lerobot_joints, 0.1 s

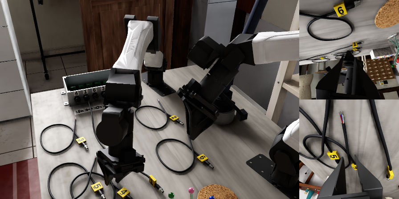R joints 46 50 58 51 88 -41, 442 67 16, 22 28 -93, -97 6 -22, 26. L joints 66 -22 130 47 124 27, 229 120 110, 66 -9 -75, 42 87 26, 26. Camera 649 547 603, -46 -69 -55, -84 55 1
{"right_j1.pos": 46.5, "right_j2.pos": 49.8, "right_j3.pos": 58.1, "right_j4.pos": 51.2, "right_j5.pos": 88.4, "right_j6.pos": -41.5, "right_grip.pos": 35, "left_j1.pos": 65.5, "left_j2.pos": -22.1, "left_j3.pos": 130.0, "left_j4.pos": 46.6, "left_j5.pos": 124.2, "left_j6.pos": 26.6, "left_grip.pos": 35}

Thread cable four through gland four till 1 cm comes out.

{"right_j1.pos": 46.6, "right_j2.pos": 49.8, "right_j3.pos": 58.1, "right_j4.pos": 51.2, "right_j5.pos": 88.8, "right_j6.pos": -41.3, "right_grip.pos": 35, "left_j1.pos": 65.5, "left_j2.pos": -22.1, "left_j3.pos": 130.0, "left_j4.pos": 46.6, "left_j5.pos": 124.2, "left_j6.pos": 26.6, "left_grip.pos": 35}
